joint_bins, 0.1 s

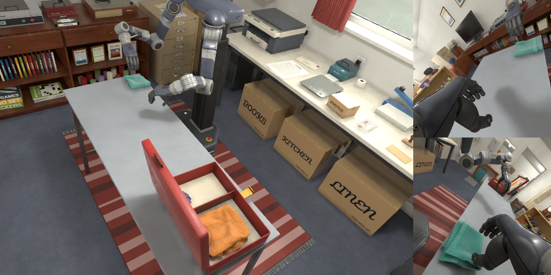R joints 37 26 -40 97 64 -101 -63, 417 -100 108, 0 15 -99, 4 99 15, 49, tips 15 15 124, 21 78 125, 4 79 125, -13 79 121, -28 81 109. L joints 50 29 -14 91 58 -103 -62, 465 323 137, 14 -16 -98, -65 73 -21, 45, tips 15 -17 124, 21 -77 125, 4 -77 125, -13 -77 122, -27 -79 109. Torso joints 556. Base. Camera 1088 1464 1120, -49 -55 -68, -82 56 13

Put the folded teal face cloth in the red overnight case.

126 129 126 129 125 129 131 130 128 128 128 128 128 128 128 128 128 128 128 128 128 128 128 128 128 128 128 128 128 128 119 128 128 128 128 128 128 128 128 128 128 128 128 128 128 128 128 128 128 128
